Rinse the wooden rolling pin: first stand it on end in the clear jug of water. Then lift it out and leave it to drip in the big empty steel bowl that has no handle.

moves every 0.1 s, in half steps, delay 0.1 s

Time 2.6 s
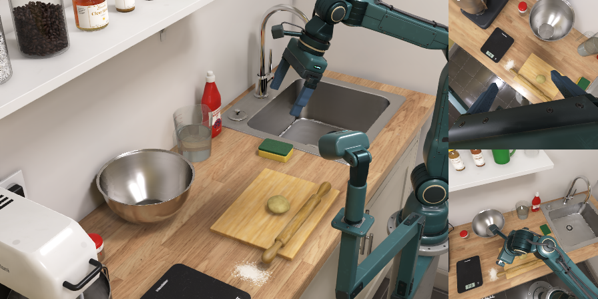C533 R531672566459591492469495595110

hold
R503506503498504499500
R506516507493512495495
R513530512488524491500
R515546517482534486495
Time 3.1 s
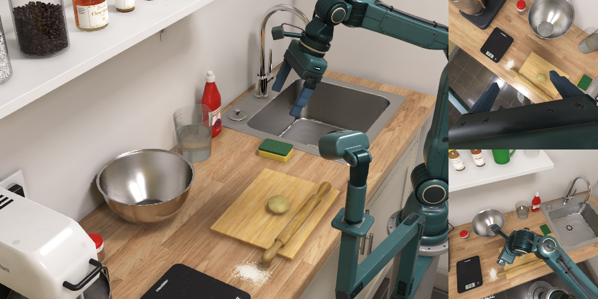C533 R532675567461592491476499597105

R522556522478542485500
R524566527473548481496
R528568528471552480500
R528570528472552478496
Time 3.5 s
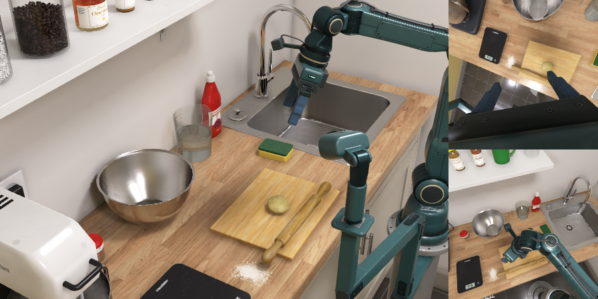C533 R535685571467594488503514599096

R528568528473552481500
R528568528472552478495
R527568530471554480500
R527568530472554478496
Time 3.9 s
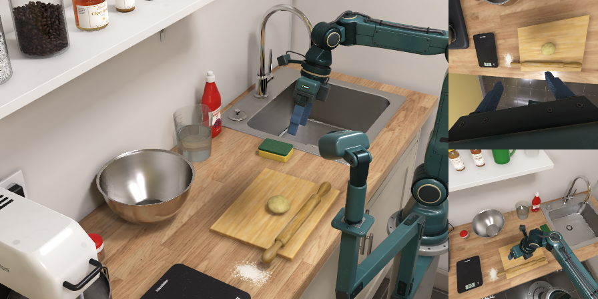C533 R540698576474595480538529588087

R526568527473552481500
R526568527472552478495
R526568527472552478500
R525566529472554478496
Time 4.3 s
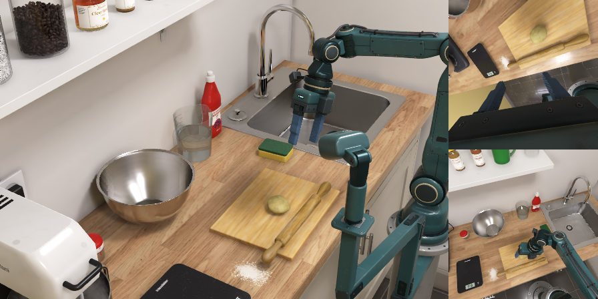C533 R545711582478593470570536562078

R526566527473552481500
R524566527473552481496
R524568527473552481500
R522568526472552478496
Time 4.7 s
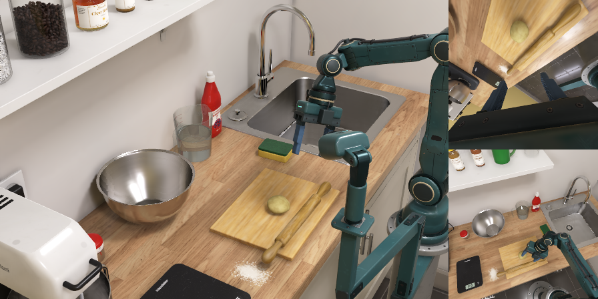C533 R550724587478589461590534527070

R522568526472552478500
R518566524474552479497
R519568523474552479500
R517568522474552479500
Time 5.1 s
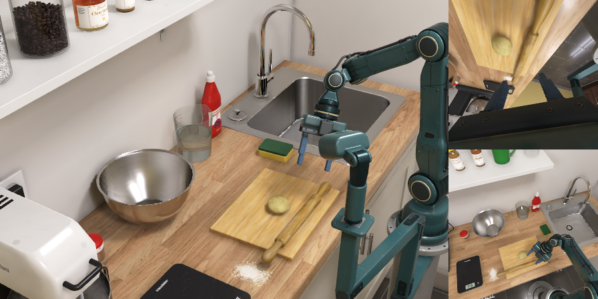C533 R554737592475584452597522489063

R514566519473550481500
R509562514477546482497
R507552509482536486500
R505538504487526490500
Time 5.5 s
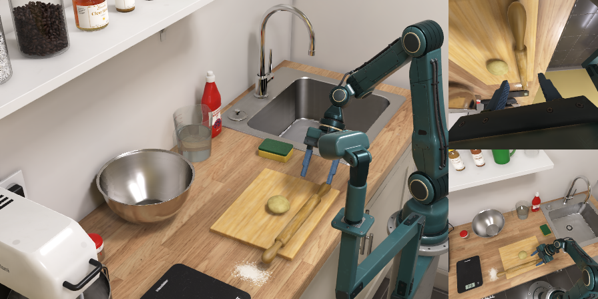C533 R556749595469579447590506456060

R503522503491516494500
R502510501497508497500
hold
R500500500
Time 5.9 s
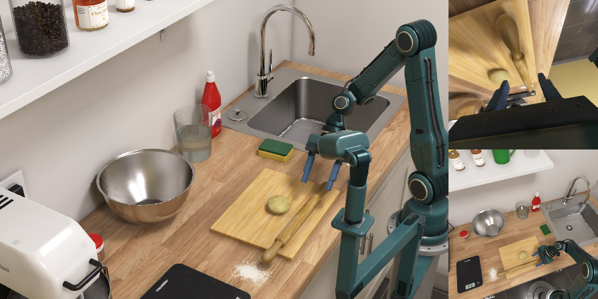C533 R557753595467578446585500447060

hold
R498502499
R494516493
R490534487500500500497
R486548481
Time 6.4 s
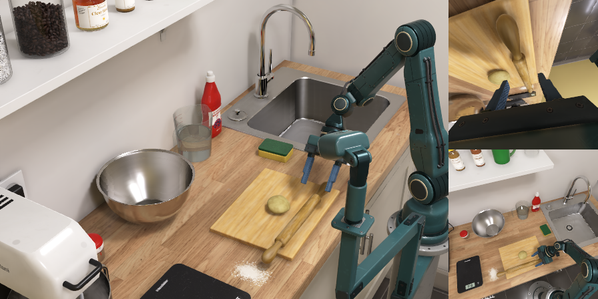C533 R556755595467578447585500447060

R487552480
R488546482
R491538486
R494526489
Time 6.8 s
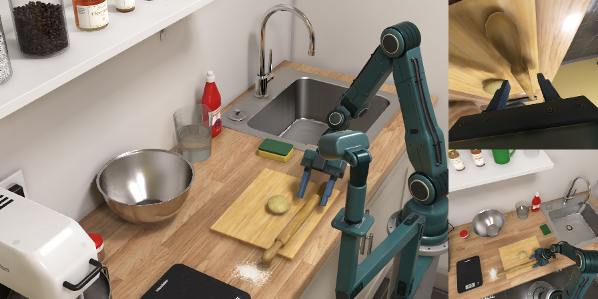C533 R554764591467578446585500447057

R494518493
hold
hold
R500500500500500500460
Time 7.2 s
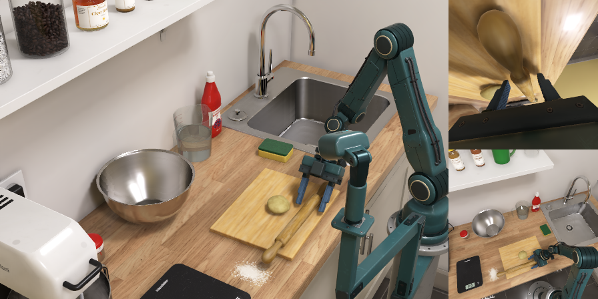C533 R553767590467578447585500447057

R500500500500500500460
R501500498500500500460
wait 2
R500500500500500500462
hold
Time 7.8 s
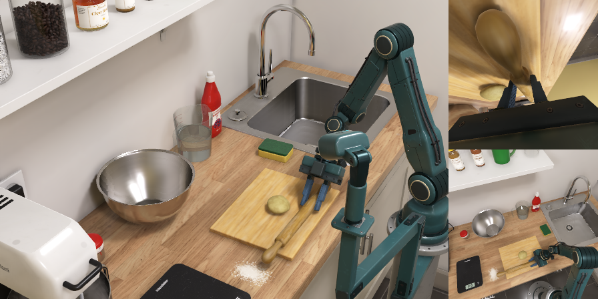C533 R553767590467578447585500447029

hold
R499484502502500501500
R499468504504500500500
R496444509508500501500
R494428515510500502500
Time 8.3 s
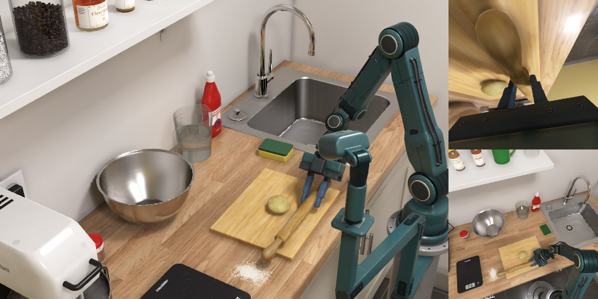C533 R553764590467579448585501447029

R488412525514498503500
R483406536518498503500
R477404547521498502500
R474404554523500503500
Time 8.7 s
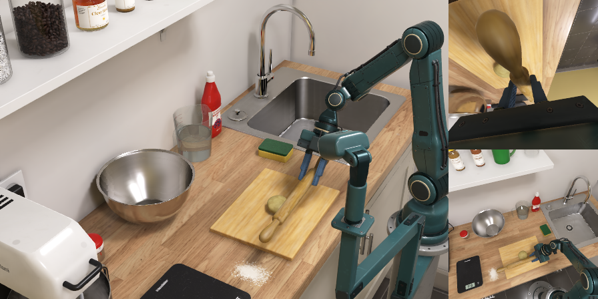C533 R550747596466584457585508448029

R468406563525498503500
R466406570526498504500
R463410578528498505500
R462412580528500505500
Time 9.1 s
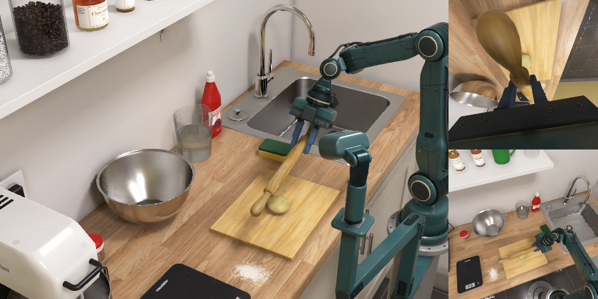C533 R544727610465590473586519452029

R458414584531498504500
R457416586533498504500
R454418587535498505500
R454418589535500505500
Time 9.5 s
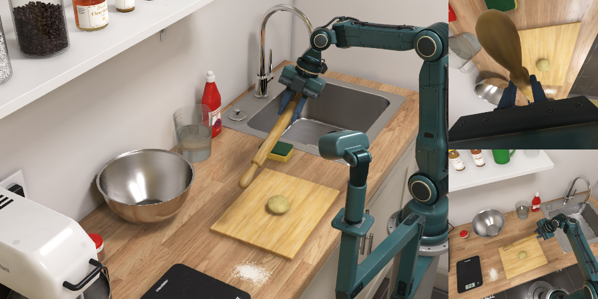C533 R536711626463593492586531459029

R451420590536498506500
R449422590539498505500
R447422591541498506500
R447426591543498506500
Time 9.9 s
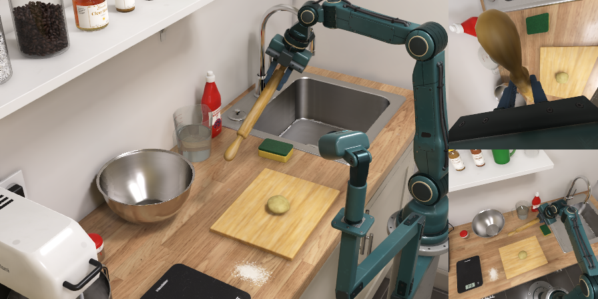C533 R528698641461592512585540467029

R447430591545498507500
R446436586545498505500
R446446582547498506500
R448456576547498506500
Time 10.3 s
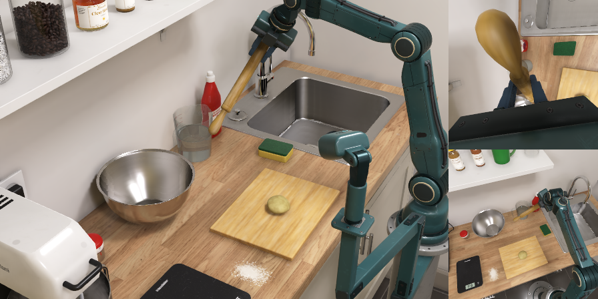C533 R518685658458583536584550481029

R451468569547496506500
R456478562545496505500
R460490551541498506500
R469500539535498505500
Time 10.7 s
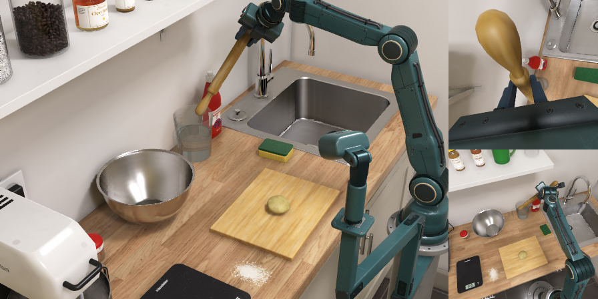C533 R508679672454566560583556501029

R477506525525498503500
R487506516518498503500
R493502508
hold
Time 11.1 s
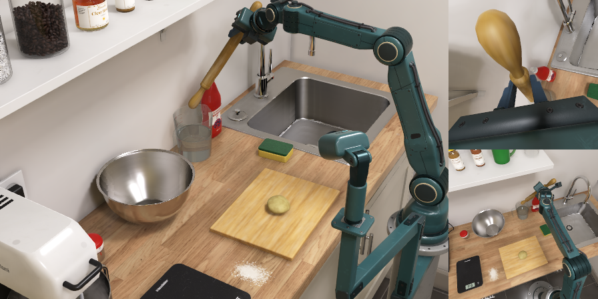C533 R504680675453556568582557509029

hold
hold
R492512499501500496500
R481528494503500493500
R467546491503500486500
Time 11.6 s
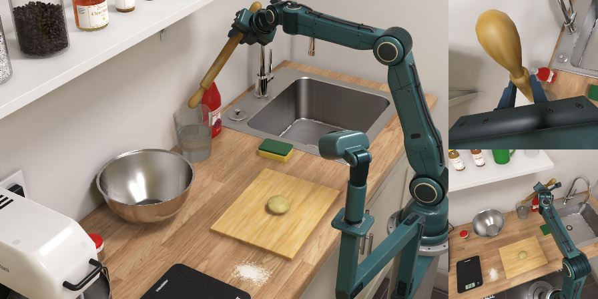C533 R504680675453556568582557510029

R458556487505500483500
R451564487504500480500
R448568486506500481500
R449568486505500483500
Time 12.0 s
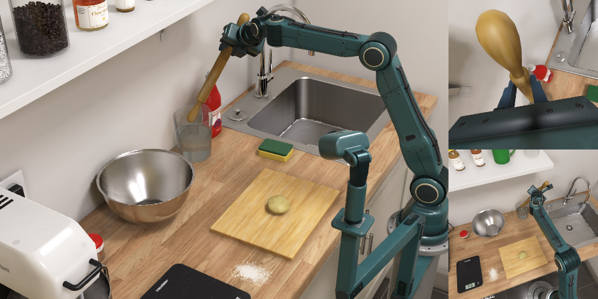C533 R497690674459559570587547511029

R451566487504500484500
R457560489503500486500
R463554490503500488500
R473548493
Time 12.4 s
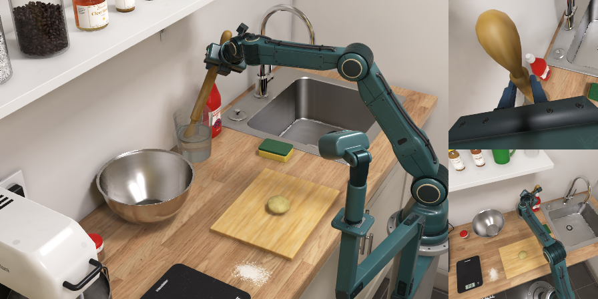C533 R487704671467562571593536512029

R479540494501500496500
R486534497
R494524498
R511518504498500506500
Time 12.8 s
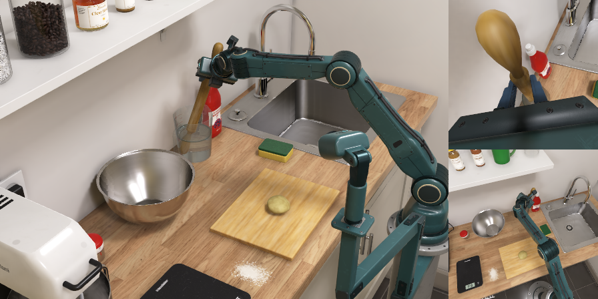C533 R483711670469562572594533512029

R527516509497500514500
R539516511494500519500
R540516507494500521500
R534514507495500517500
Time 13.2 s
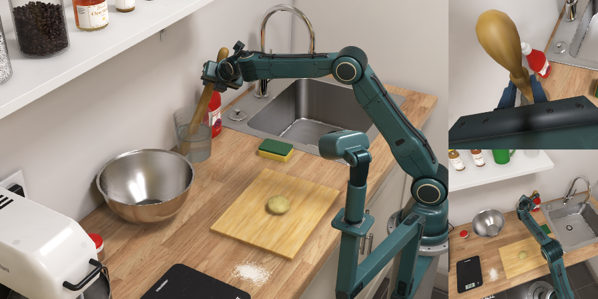C533 R488715671463560571590542512029

R526512504497500514533
R514508503
hold
R500500500
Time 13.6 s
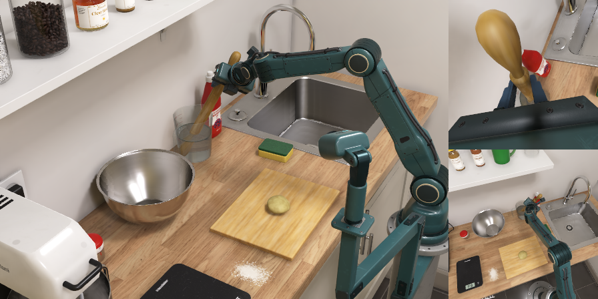C533 R492717672458559569586549511029

hold
hold
hold
hold
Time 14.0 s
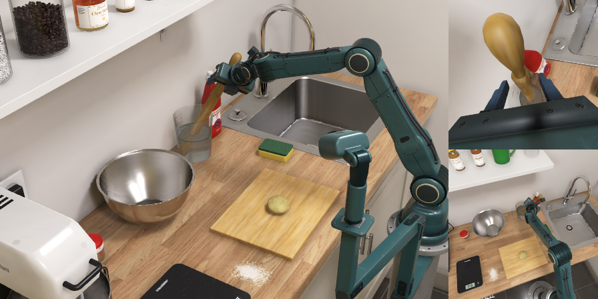C533 R492717672458559569586549511062

hold
hold
hold
hold
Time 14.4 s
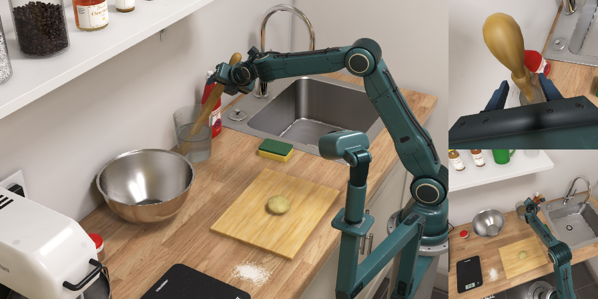C533 R492717672458559569587549511062

hold
hold
hold
hold
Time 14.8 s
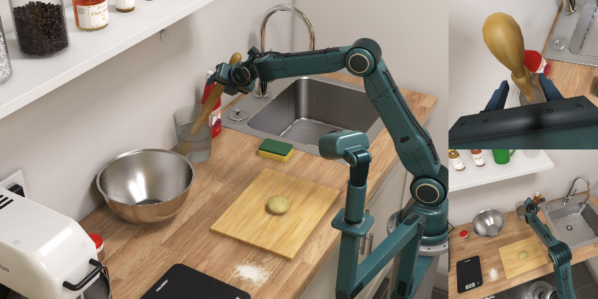C533 R492717672458559569587549511062

R500500500500500500460
R500500500500500500460
R500500500500500500460
hold
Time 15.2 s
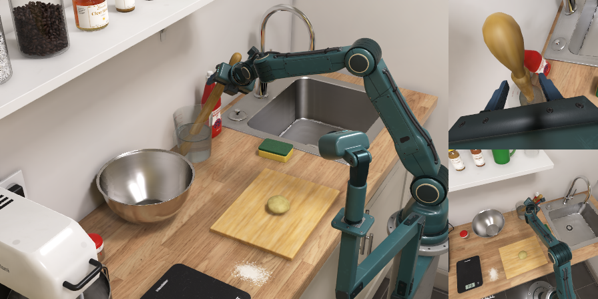C533 R492717672458559569587549511062

R500500500500500500460
R500500500500500500466
hold
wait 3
R504488501
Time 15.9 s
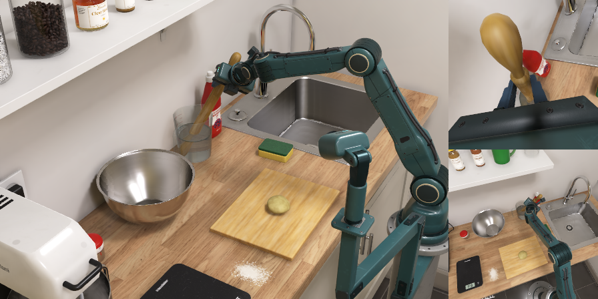C533 R492717672458559569587549511029

R507472503
R515448506
R520432508497500501500
R527416513497500503500
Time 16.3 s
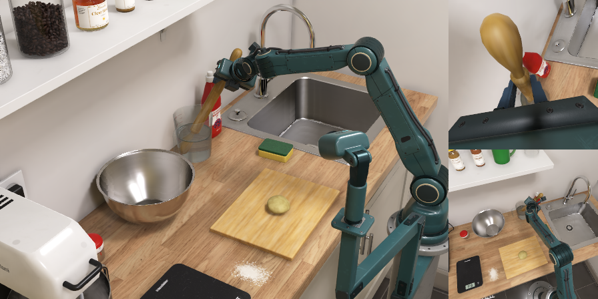C533 R494711673458559569587549511029

R530406516494500504500
R532398522489500506500
R533394524484500507500
R535404516479498509500
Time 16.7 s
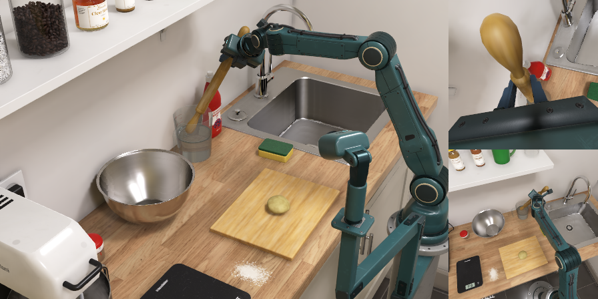C533 R500693676457562565585552508029

R530420501475498509500
R525452475472498510500
R516480450472498510500
R503508423474498511500
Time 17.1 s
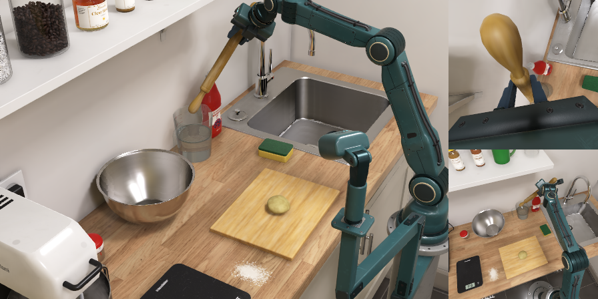C533 R505680676453568555583556501029

R488528405474498511500
R471540394475498509500
R459546393475498507500
R444550398478498506500
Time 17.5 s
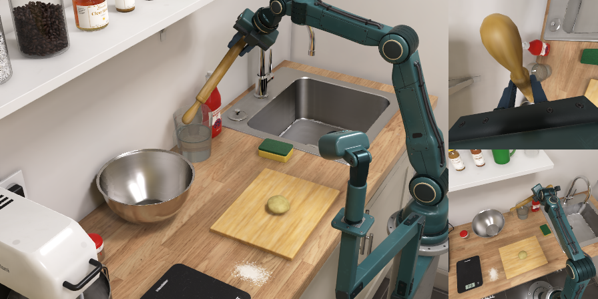C533 R502685657447574541578562491029

R437552404480498507500
R433558413483498506500
R431562419484498507500
R436570429487500506500
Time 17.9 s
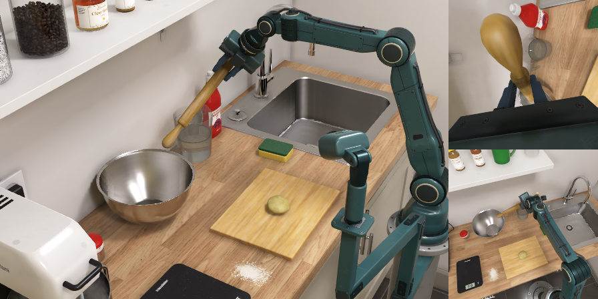C533 R492694641444576533576563484029

R441578438488500504500
R451584450490498503500
R458584460492498503500
R470576473495500502500
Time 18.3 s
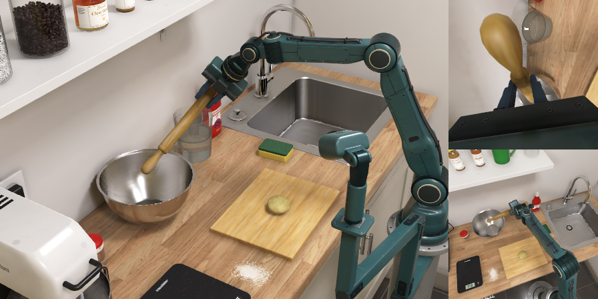C533 R480709629441577526574564480029

R480566481495500502500
R488546491
R494534493
R497516497
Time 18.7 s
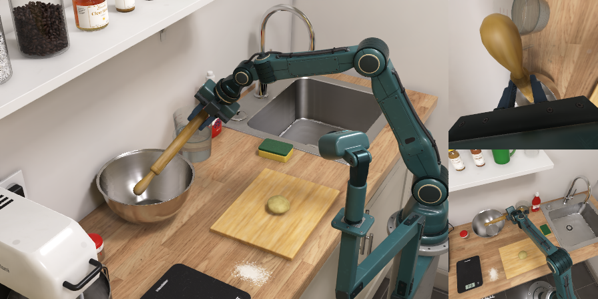C533 R476722625440577524573564478029

hold
hold
hold
R494508493
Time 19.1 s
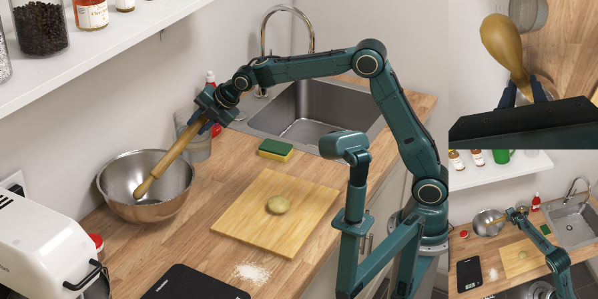C533 R475724625440577524573564478029

R487520488
R483534483
R481540482
R483538483
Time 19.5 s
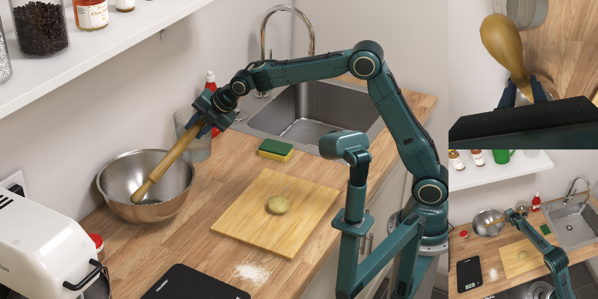C533 R473727623440577524573564478029

R484536485
R489524489
R494518493
R497508497
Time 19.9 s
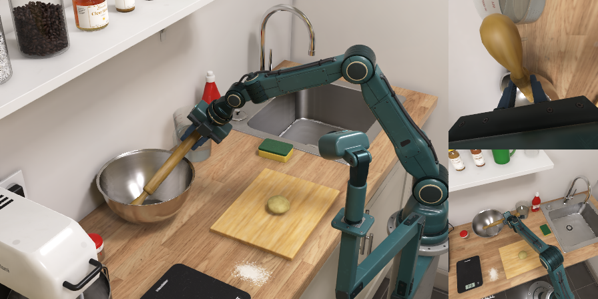C533 R471734620440577524573564478029

hold
hold
R500500500501500498533
hold
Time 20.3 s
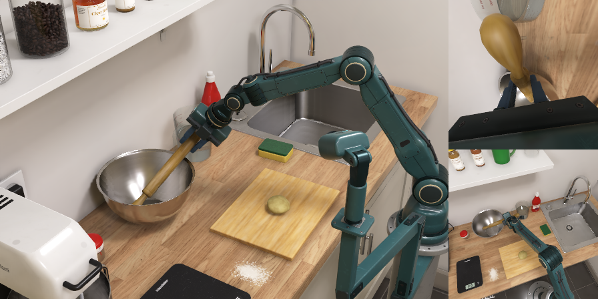C533 R470735619440576524573564478029

hold
hold
hold
hold
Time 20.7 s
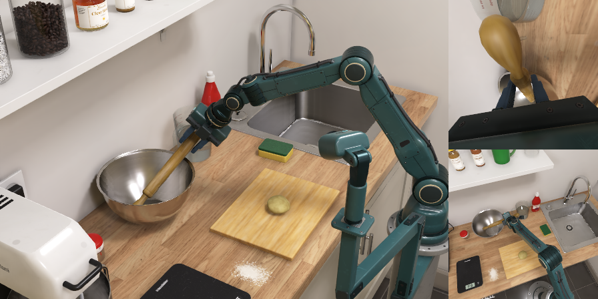C533 R470735619441577524574564478044

hold
hold
R503498499500500500507
R510488496
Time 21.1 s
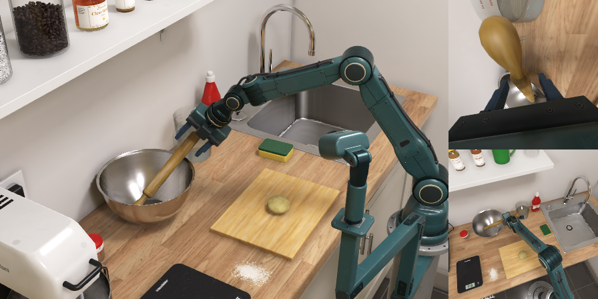C533 R470735619441577524574564478062

R523472492500500500513
R541454484
R558444480500500500514
R573434473
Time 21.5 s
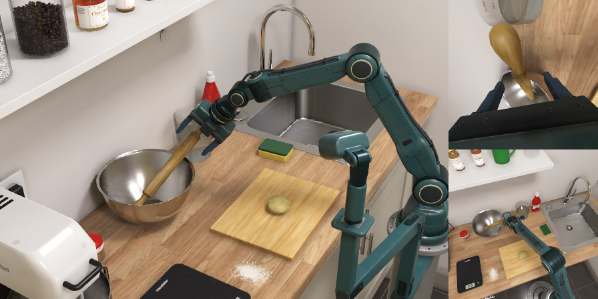C533 R474731618441577524574564478082

R580432472500500500510
R580436472
R572448477498500499504
R555462481
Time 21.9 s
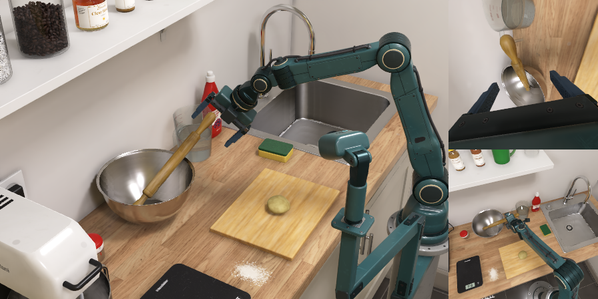C533 R488718613440576524573564478106

R539474488
R520488493
hold
hold
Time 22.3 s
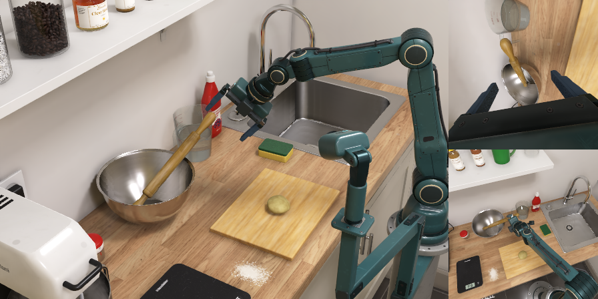C533 R497712610440577524573564478110

R500500500
hold
hold
hold
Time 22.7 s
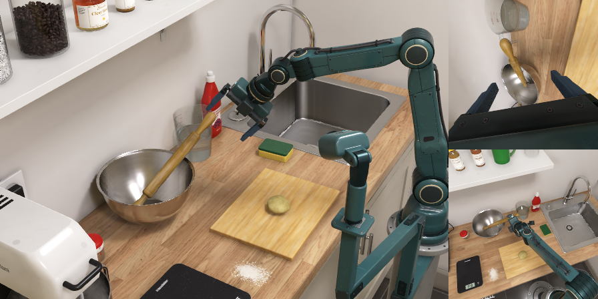C533 R497712610441577524574564478110

hold
hold
hold
hold
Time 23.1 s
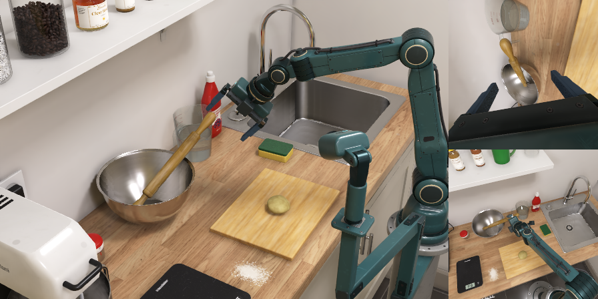C533 R497712610441577524574564478110

hold
hold
hold
hold
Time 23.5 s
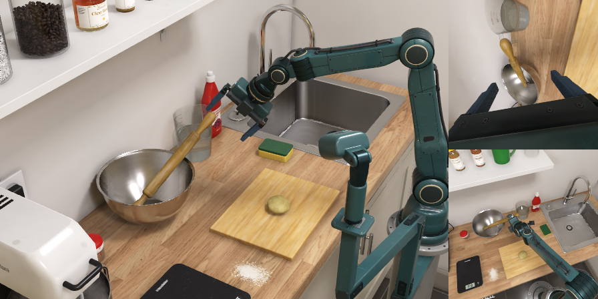C533 R497712610441577524574564478110

hold
hold
hold
hold
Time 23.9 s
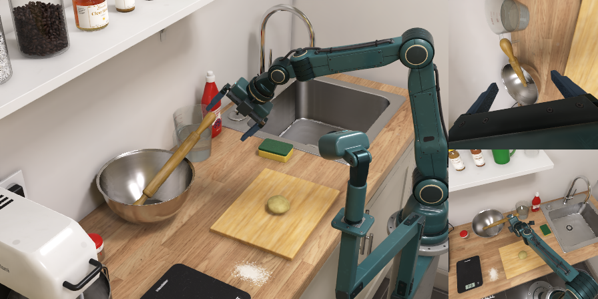C533 R497712610441577524574564478110

done
